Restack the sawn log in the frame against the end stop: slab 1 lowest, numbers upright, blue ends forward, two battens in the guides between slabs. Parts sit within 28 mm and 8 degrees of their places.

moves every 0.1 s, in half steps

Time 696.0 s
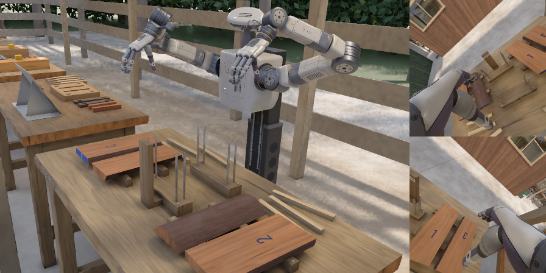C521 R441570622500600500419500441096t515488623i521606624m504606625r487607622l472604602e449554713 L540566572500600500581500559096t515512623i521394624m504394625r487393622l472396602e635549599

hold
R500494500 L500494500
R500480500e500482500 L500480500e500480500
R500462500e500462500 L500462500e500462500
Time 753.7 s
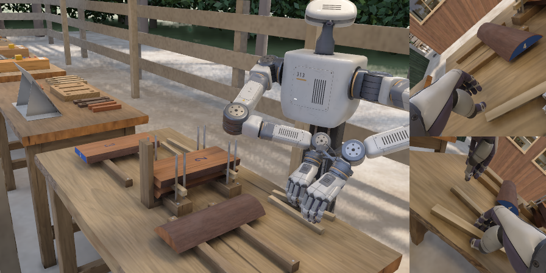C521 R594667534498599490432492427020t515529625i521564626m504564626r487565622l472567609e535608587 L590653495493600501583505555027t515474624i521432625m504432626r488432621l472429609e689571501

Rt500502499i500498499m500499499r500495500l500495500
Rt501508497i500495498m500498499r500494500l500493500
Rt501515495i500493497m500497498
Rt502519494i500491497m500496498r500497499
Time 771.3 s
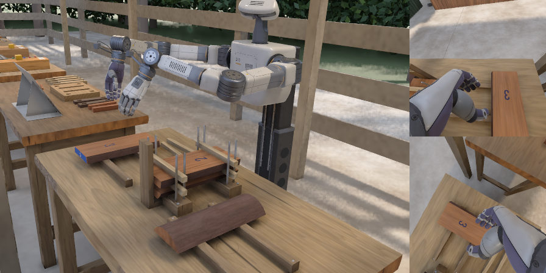C521 R405603651520567428451570552056t515511624i521583625m504582625r488583622l473585610e448569744 L430607612476589538545475586056t515489624i521418625m504418625r488417622l473415609e529576588

hold
R498514502 L497512504506490499500
R498526498 L498528502512478500500
R497544493 L496544501518466499500
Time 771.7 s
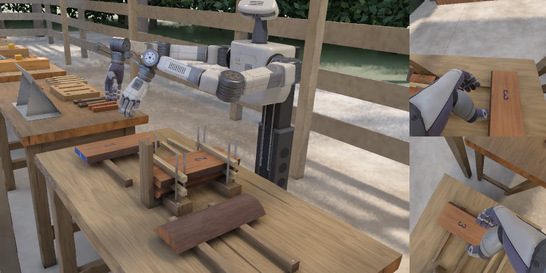C521 R404605652520567428451570552056t515511624i521583625m504582625r488583622l473585610e448570744 L429609613474588540539472587056t515489624i521418625m504418625r488417622l473415609e529578589

R495554493 L491554503523458498500
R493566495 L489558506527454498500
R491570494 L488560508529452499500
R489574492500502500500 L488558510529452499500
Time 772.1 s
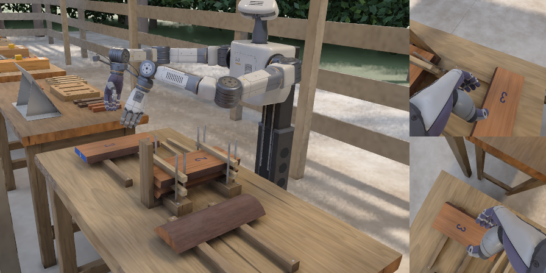C521 R403618651520567428451570552056t515511624i521583625m504582625r488583622l473585610e448575743 L426620614461581545511456589056t515489624i521418625m504418625r488417622l473415609e527585592

R490574488 L486556510527450498500
R484570487 L482554511527450498500
R482568485 L477552514526452500500
R484562487 L477554516526454500500
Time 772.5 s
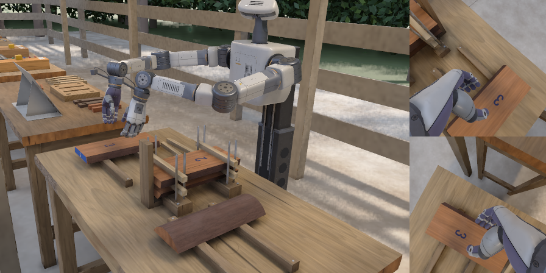C521 R400632648520567428452570552056t515511624i521583625m504582625r488583622l473585610e448581739 L422631617446572544482439577056t515489624i521418625m504418625r488417622l473415609e524591599

R488554490 L479554517524458500500
R493540495 L486548512518468499500e485508526
R496528497 L493538505511480498500e494498513
R500514500 L498520500504490499500e497496504
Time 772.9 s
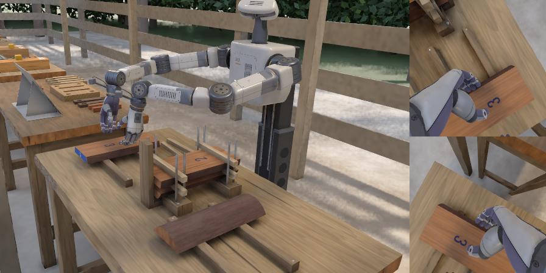C521 R398641647520567428452570552056t515511624i521583625m504582625r488583622l473585610e449585736 L419641619437567539465430562056t515489624i521418625m504418625r488417622l473415609e522593604

hold
hold
hold
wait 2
R502500498 L502500500
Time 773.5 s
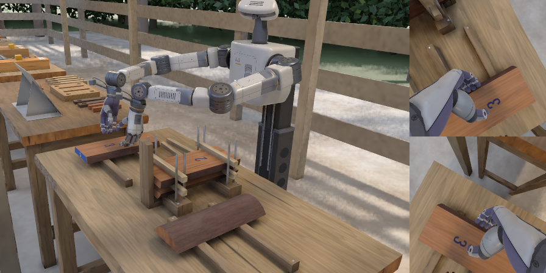C521 R398642647520567428452570552056t515511624i521583625m504582625r488583622l473585610e449586736 L419641619437567539464430561056t515489624i521418625m504418625r488417622l473415609e521593604

hold
hold
L500500500
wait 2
R503504496 L502506498
R505510495 L504514499
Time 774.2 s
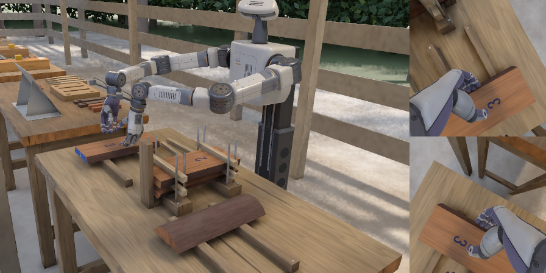C521 R399642646519567428452570552056t515511624i521583625m504582625r488583622l473585610e449586736 L419642619437567539464430561056t515489624i521418625m504418625r488417622l473415609e522593604

R505526495 L504530499
R502542498 L500544500e503510505
R500560500 L498558502e501508508
R500566498 L495564503500502502500e496504510
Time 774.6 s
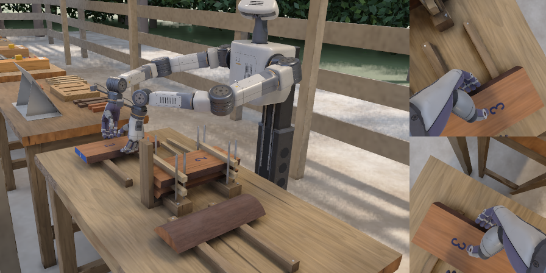C521 R399649646519567428452570552056t515511624i521583625m504582625r488583622l473585610e450589735 L419650619437567539464430561056t515489624i521418625m504418625r488417622l473415609e522595605

R505558493 L495556507e491502515
R510538488 L492538511500500500500e488496522
R515518482 L487516518e485492530
R516504480 L486502522
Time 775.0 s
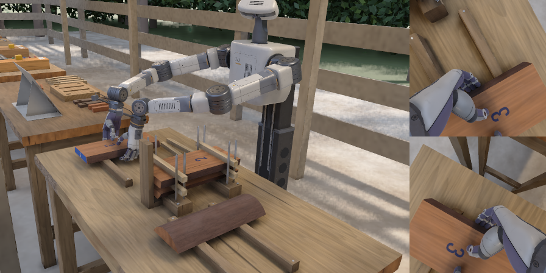C521 R401658643520567428452570552056t515511624i521583625m504582625r488583622l473585610e451593732 L418659621437567539464430561056t515489624i521418625m504418625r488417622l473415609e520595609

R511496486 L489496514
hold
Ri501498500
Rt500507500i501500500m500494500r500494500l500496500 Lt500493500i500501500m500506500r500506500l500506500
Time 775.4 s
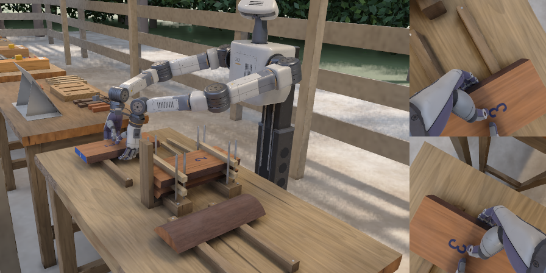C521 R402658642520567428452570552057t515511624i521584625m504582625r488583622l473585610e451593731 L416658623437567539464430561057t515489624i521416625m504418625r488417622l473415609e519594612

Rt500513500m500488500r500488500l500490500 Lt500487500m500512500r500512500l500512500
Rm500488500r500488500l500490500 L500498502i500501500m500512500r500512500l500512500
Rt500511500i500499500m500488500r500487500l500504500 Lt500489500i500501500m500513500r500512500l500498500
Rt500503499i500497500m500499499r500501500l500501500 Lt500496499i500504500m500501499r499500500l501501500
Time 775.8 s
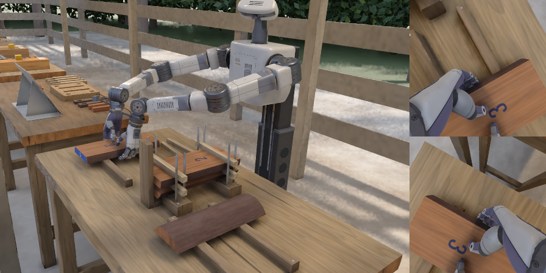C521 R402658642520567428452570552043t515520625i521584625m503572626r487571622l472580610e451593732 L416658622437567539464430562043t515480625i521416625m504428626r488429622l472421609e519595611

Rt501516496i499490500m501497498r500503499 Lt501483496i500511500m500503498r500498500l501502500
Rt502527491i499484498m501493496l500501500 Lt502472491i499517498m501506496
Rt502529490i499483498m501490496r500498499l500499500 Lt502470490i499518498m501509497r501502499l500504500
Rt502529490i500481497m500488496r500494499 Lt502470490i499520497m501511496r500506498
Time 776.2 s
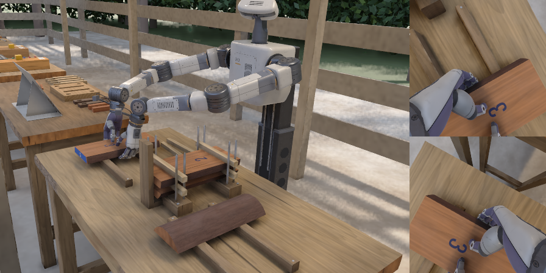C521 R402658641520566427452571551039t516524624i521583625m504574626r487574621l472584609e451593732 L416658623436566540465429561039t516477624i521418625m504427626r488427622l472420609e519595611

Ri500481498m500487496l500498500 Li500520497m500512496
R502500500t501527491l500498500 Lr500505499l500505501
Rt501528491r501495499
hold
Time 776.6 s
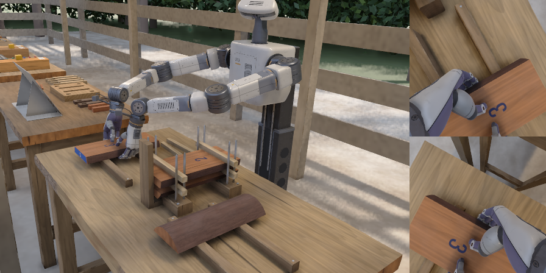C521 R402658642520565427452572551038t516524624i521582625m503573626r488572621l473582609e451594732 L416658623436565540466428561038t516477624i521419625m504428626r487429621l472421609e519595610

Lt501470490l501503500
R504486499 L504486503
R506466499506498503500 L506464503496496497500
R513454496503492505500 L517452505496490497500
R525458496503482505500 L536458512496482497500
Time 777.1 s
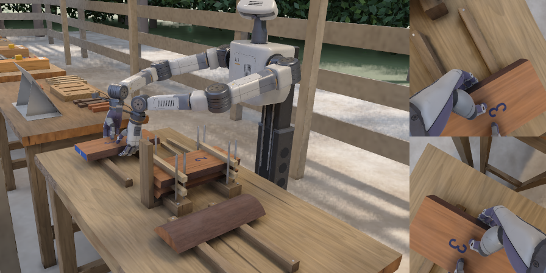C521 R402654642522565427451572550038t516524624i521582625m503573626r488572621l473582609e450591733 L417654623435565539464428559038t516477624i521419625m504428626r487429621l472421609e520593606

R539474495504474503500 L558474518497474495500
R548486494506466503500t500528490m501488496l500498500 L569484522497466495500
R552494491503462505500 L575492525497462495500
R554496491503460505500 L577496527496460497500
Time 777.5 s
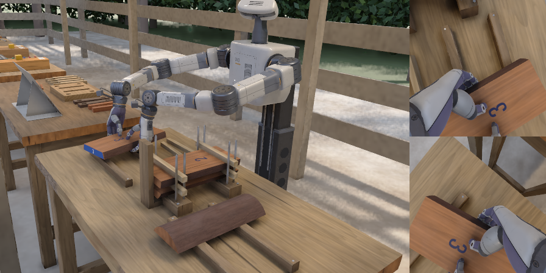C521 R411651641537565434442572538038t516524624i521582625m503573626r488572621l473581609e450591736 L430651626428565524452428550038t516476624i521419625m504428626r487429621l472421609e526593596

R556496491503460505500 L576496529496460497500
R558494492503460505500 L576494529497460495500t499471490
R561496490503460505500 L574494529499460496500
R561496490503460505500 L572496530499460496500
